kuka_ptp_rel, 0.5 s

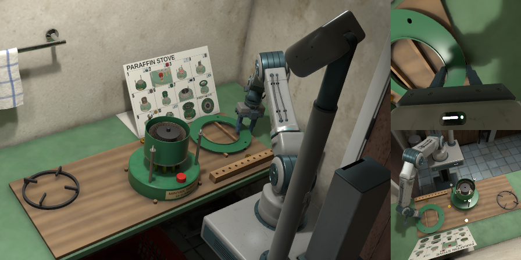R joints 26 60 -13 76 21 48 -28, 583 -320 41, 2 8 -100, -32 -94 -9, 50. Torso joints 575. Base. Camera -630 977 1253, 62 -53 -58, -58 -81 12

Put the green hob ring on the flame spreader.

PTP_REL {A1 -1.10, A2 -9.53, A3 0.10, A4 2.73, A5 -3.36, A6 6.79, A7 -2.47}
GRIP(29.7)
